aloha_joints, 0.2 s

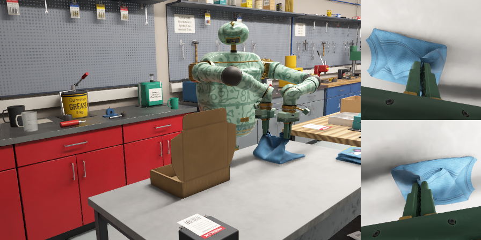R joints 95 8 -111 115 103 -88 131, 317 2 128, 7 -4 -100, -8 100 -5, 3. L joints 81 16 -92 90 108 -98 -69, 448 18 129, -1 -6 -100, 9 -99 6, 5. Torso joints 385. Base. Camera 1551 -1170 525, -86 47 -19, 48 88 -4
[1.414, 0.274, -1.598, 1.577, 1.886, -1.718, -1.208, 0.04, 1.659, 0.132, -1.943, 2.013, 1.803, -1.543, 2.292, 0.03, 0.385, 0.000, 0.000, 0.000]

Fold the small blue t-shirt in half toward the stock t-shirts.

[1.414, 0.266, -1.599, 1.567, 1.888, -1.720, -1.209, 0.06, 1.658, 0.140, -1.943, 2.017, 1.799, -1.541, 2.287, 0.05, 0.385, -0.002, 0.019, 0.000]
